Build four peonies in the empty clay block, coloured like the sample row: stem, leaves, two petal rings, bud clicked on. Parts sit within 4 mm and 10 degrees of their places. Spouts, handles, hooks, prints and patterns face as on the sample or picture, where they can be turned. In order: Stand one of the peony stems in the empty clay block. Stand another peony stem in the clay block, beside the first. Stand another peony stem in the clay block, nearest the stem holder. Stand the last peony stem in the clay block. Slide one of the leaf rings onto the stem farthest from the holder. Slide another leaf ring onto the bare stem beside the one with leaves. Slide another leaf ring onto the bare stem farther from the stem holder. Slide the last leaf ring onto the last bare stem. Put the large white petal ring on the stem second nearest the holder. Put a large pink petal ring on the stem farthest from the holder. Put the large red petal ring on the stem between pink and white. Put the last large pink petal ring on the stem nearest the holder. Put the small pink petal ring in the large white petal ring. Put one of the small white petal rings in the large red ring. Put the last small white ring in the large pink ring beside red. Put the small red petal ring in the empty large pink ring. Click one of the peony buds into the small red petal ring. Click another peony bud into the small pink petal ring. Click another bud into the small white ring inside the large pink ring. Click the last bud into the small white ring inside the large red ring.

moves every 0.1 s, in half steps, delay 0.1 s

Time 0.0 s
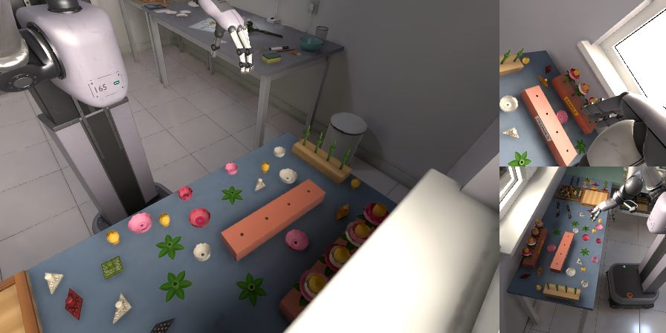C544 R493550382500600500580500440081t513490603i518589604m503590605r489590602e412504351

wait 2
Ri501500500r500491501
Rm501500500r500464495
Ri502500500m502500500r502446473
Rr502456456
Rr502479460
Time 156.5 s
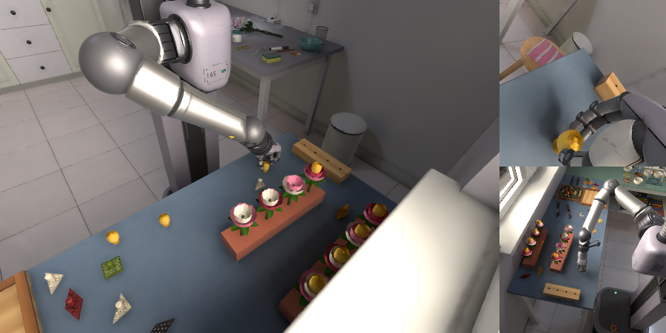C544 R520627386500600500570500571019t513523605i520555605m505555605r492534553e447541348

R506410485m500497500r500501498
R513396466
R520392445
R528402420
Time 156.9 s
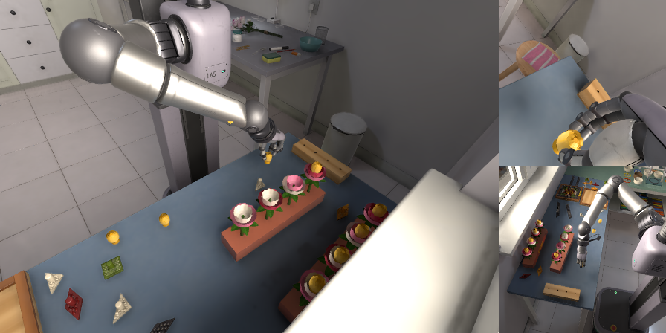C544 R521614383500600500570500571019t513523605i520555606m505555606r492535551e442537349

R532416404
R538432392
R540446387
R540462387
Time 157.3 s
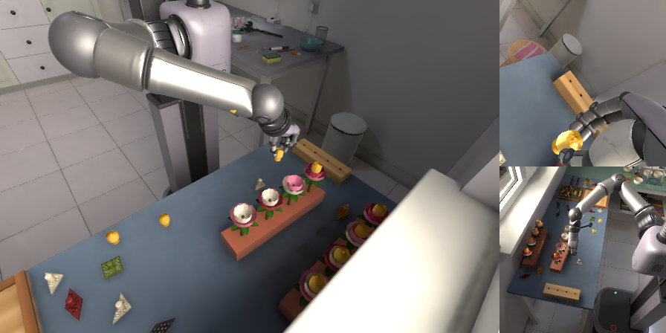C544 R526599367500600500570500571019t513523605i520555606m505555606r492535551e440536349

R536478398
R527498426
R516516456
R508518481
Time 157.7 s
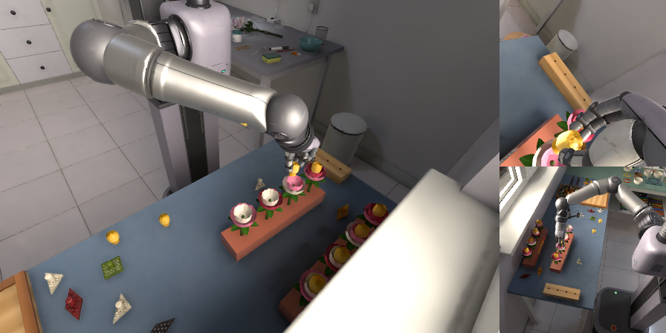C544 R532595348500600501570499571019t513523605i520555606m505554606r492535551e449538349

hold
R501504502
hold
hold
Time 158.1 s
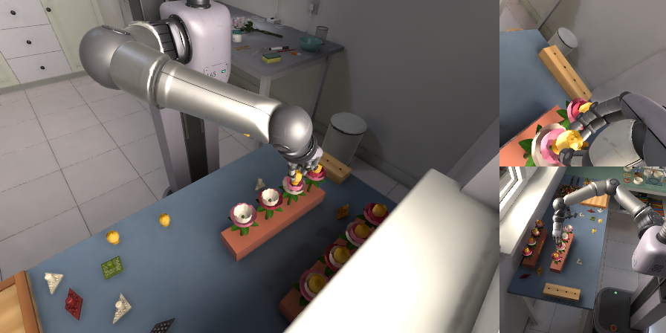C544 R533597346500600500570500571019t513523605i520555606m505555606r492535551e449539349

R500498503
R500500503t500509498i500495499m500495498r500500499
R501506504t500511497i499494498m500494497r500501498
R501512504t500512497m500493497
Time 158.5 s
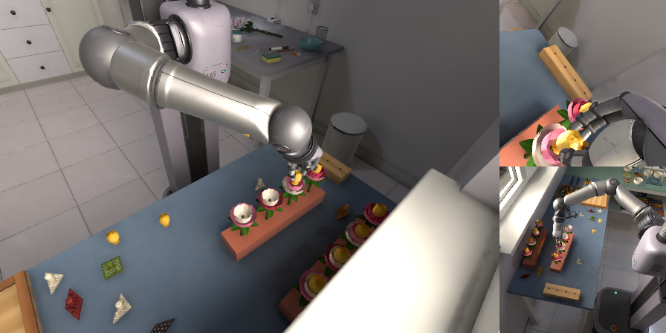C544 R533597347500600500570500571019t512524605i520555606m505554606r492535551e449539349

R503516503t501512497i499494498m500494498r500500498
R501516502r500501498
R501518502
R500518503
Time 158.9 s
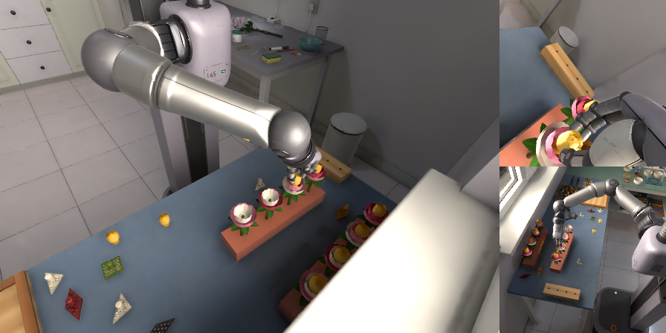C544 R533601347500600500570500571018t512524605i520554605m505554606r492536548e450541348

R500518503
R500518503
Re497514497
R500512500
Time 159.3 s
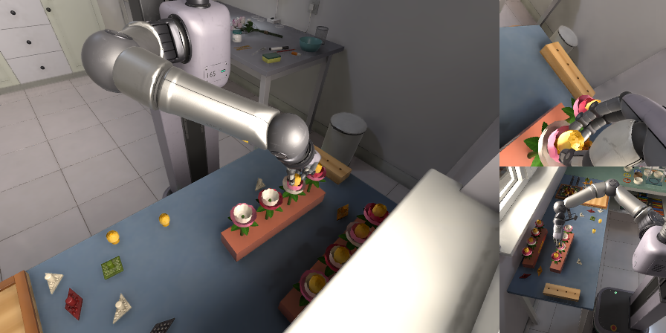C544 R533601347501600500570500571018t512524605i520554605m505553605r492536547e450541348

R500502500
R500496500
R500490500
R500488503
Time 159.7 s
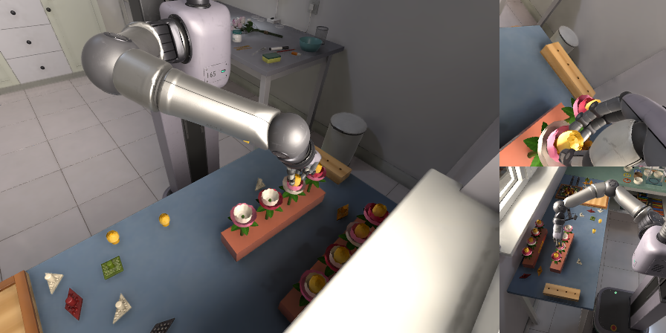C544 R533601347500600500570500571018t512524605i520554605m505554605r492536547e449542348

R500488503
hold
hold
hold
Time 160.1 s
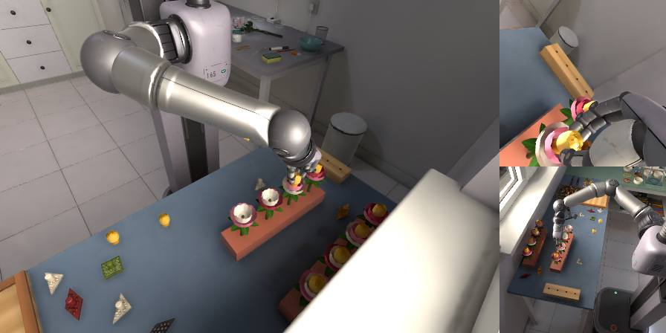C544 R533599347500600500570500571018t512524605i520554605m505554606r492536547e449541348

hold
R501504502t501506499i500497500m500497499
R501508502t501500500i500499500m500499500
Rt500498500i500501500m500502500
Rt500497500i500503500m500503500
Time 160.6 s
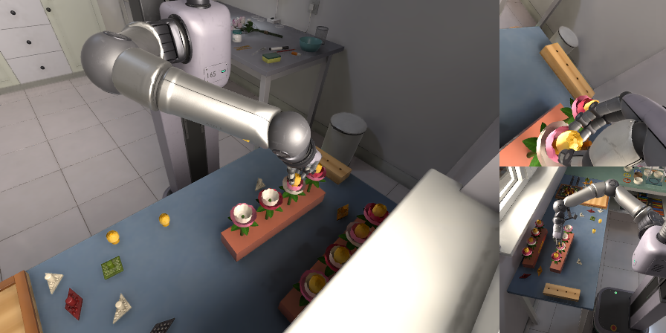C544 R533600347500600500570500571020t512522605i520554606m505554606r492536547e449541348

R500498503t500497500i500504500m500504500
R501496504t500493500i500508500m500508500r500499502
R500498503m500507500r500498505
R500500503r500498506
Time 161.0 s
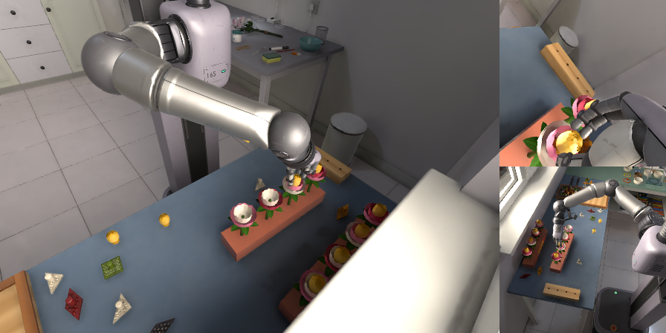C544 R533600347500600500570500571031t512517605i520560606m505560606r492536548e449541348

Rt500499500r500499505
Rr500499503
hold
Rr500500501
Rr500500501
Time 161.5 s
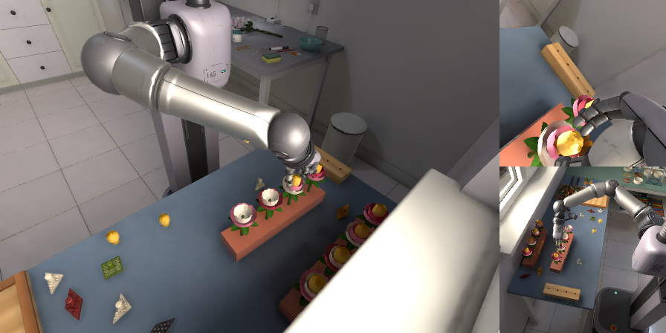C544 R533601347500600500570500571036t512515605i520563606m505563606r492534555e449541348

hold
Rt501507500i500494500m500494500
hold
Rt500507500i500494500m500494500
Rt500506499i500494499m500494499
Rt500505500i500494500m500494500
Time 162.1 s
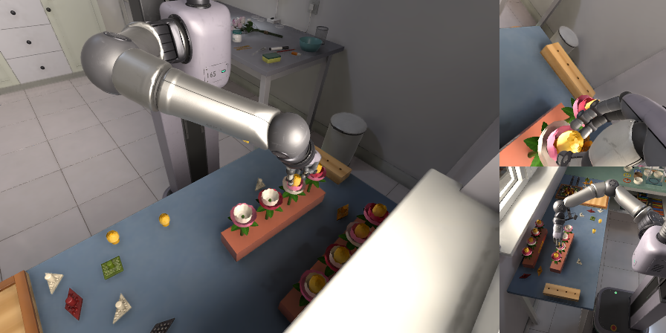C544 R533601347500600500570500571023t513522605i520557606m505557606r492534555e449541348

Rt500503500i500494500m500494500
Rt500503499i499499500m500499499
Rt501506498i499500499m500499498r500500498
R501496502
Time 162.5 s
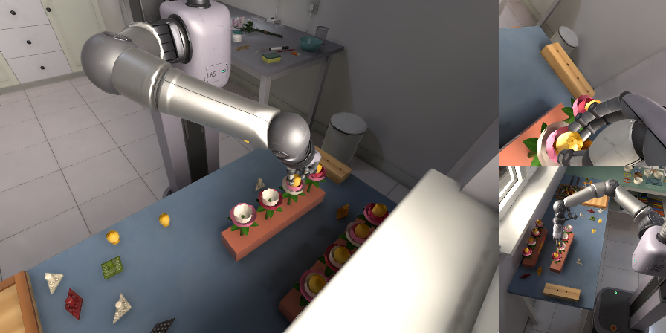C544 R533600347500600500570500571020t512522605i520554606m505554606r492534555e449541348

R501488502r500500497
R501482502t500503499i500498499
R501480504
R501482504r500501498
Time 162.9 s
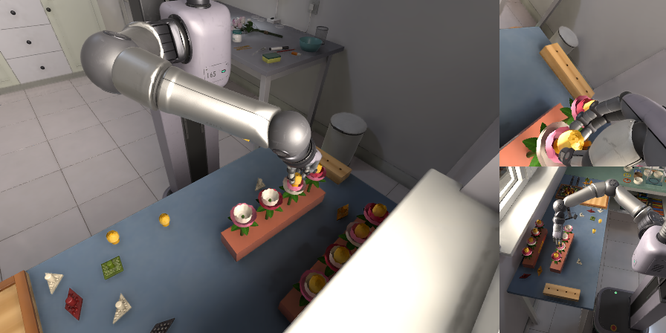C544 R533599346500600500570500571019t513524604i520555605m505555605r492534552e449540348

hold
hold
hold
hold
